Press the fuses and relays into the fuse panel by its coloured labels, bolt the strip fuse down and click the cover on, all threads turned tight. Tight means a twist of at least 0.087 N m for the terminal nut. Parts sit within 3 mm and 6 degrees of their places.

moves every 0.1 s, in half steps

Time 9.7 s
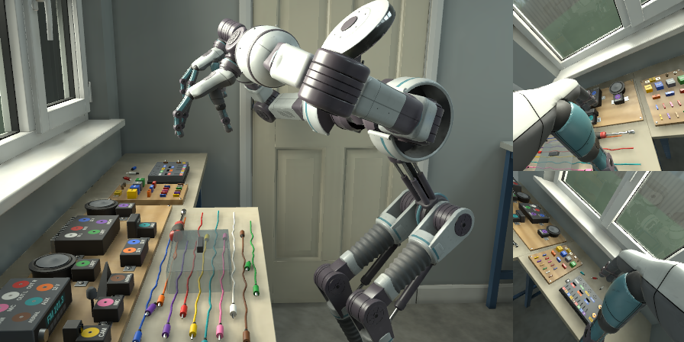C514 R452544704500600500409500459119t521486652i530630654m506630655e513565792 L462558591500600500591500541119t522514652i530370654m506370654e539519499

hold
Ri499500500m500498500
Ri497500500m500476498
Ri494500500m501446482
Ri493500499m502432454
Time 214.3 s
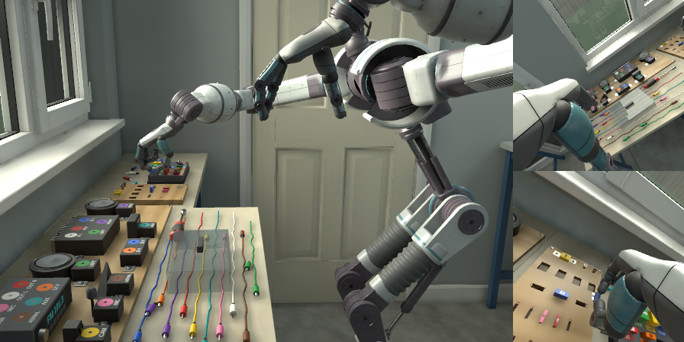C514 R411604651500600497401501515004t524540633i527573635m509555581e497554749 L521530480501600500600499500119t522514652i530370654m506370654e659496478

R458514405504570500500e413526348
R460516407504570500500e426524343
R461518411504566500500e440520342
R469526426504554500500e458518365
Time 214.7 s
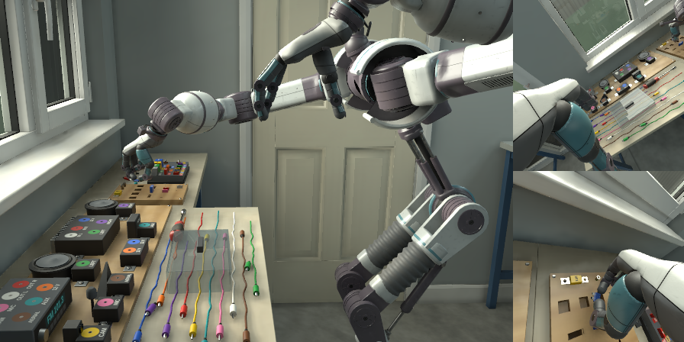C514 R402607632500600498421501561004t524540633i527573635m509555580e482559717 L521530479501600500600499500119t522514652i530370654m506370654e659496478

R483538457504532502500
R495542488502512502500
R500532500
R500520502500500500500t501503499i501497499
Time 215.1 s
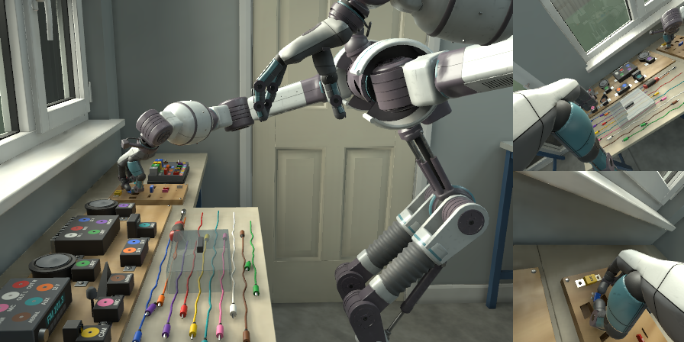C514 R400615627499600499431500572004t524540633i527573635m509555579e480563706 L521530480501600500600499500119t522514652i530370654m506370654e659496478

Ri500498499m500500502
Rm500500503
Rm500500504
hold
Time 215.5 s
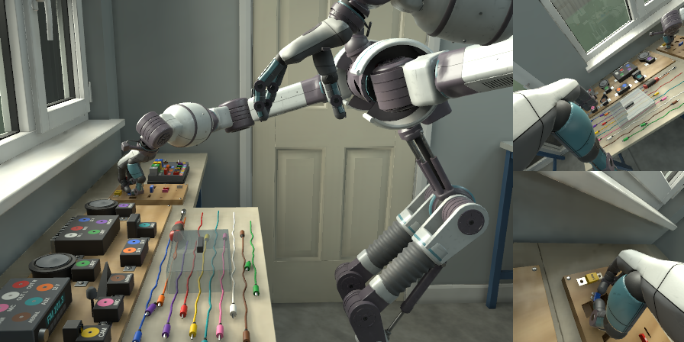C514 R399616626499600499431500572003t524540633i527573635m509555582e480564705 L521530479500600500600500500119t522514652i530370654m506370654e659496478

hold
Rt500502499m500499502
R502500500
hold
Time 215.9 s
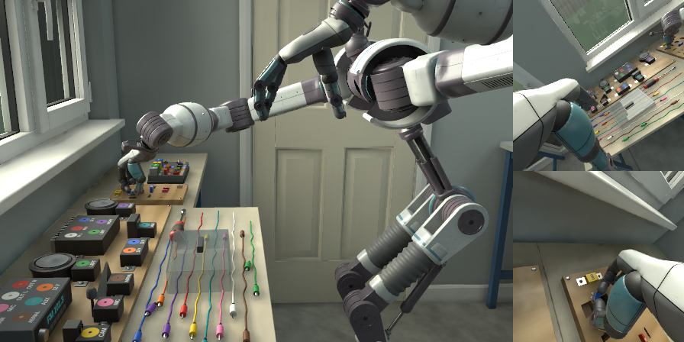C514 R400616627499600499431500572003t524540633i527573635m509554585e480564705 L521530479500600500600500500119t522514652i530370654m506370654e659496478

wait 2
Rt500501499i500499499
Rt500501500i500499500
Rt500499500i500501500
hold
